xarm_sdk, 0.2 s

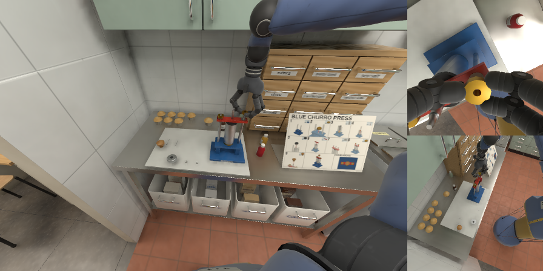R 638 -351 288, -1 0 -100, -80 -60 0, 16, tips 0 -21 158, 15 20 160, -15 17 160. Base. Head -14 40. Camera 138 -28 632, 74 -18 -65, -24 -97 0
arm.set_servo_cartesian([638.0, -350.6, 288.3, 179.8, 0.3, -53.2])
arm.set_gripper_position(92)
arm.move_thumb(0.0, -20.8, 158.1)
arm.move_index(15.2, 19.5, 159.7)
arm.move_middle(-15.2, 16.7, 159.7)
base.move(0.0, 0.0, 0.0)
head.move(-14.0, 40.0)

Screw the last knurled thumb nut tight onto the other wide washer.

arm.set_servo_cartesian([636.5, -350.2, 284.0, 179.8, 0.3, -53.2])
arm.set_gripper_position(8)
arm.move_thumb(0.0, -12.3, 154.2)
arm.move_index(15.2, 11.7, 156.5)
arm.move_middle(-15.2, 9.8, 156.7)
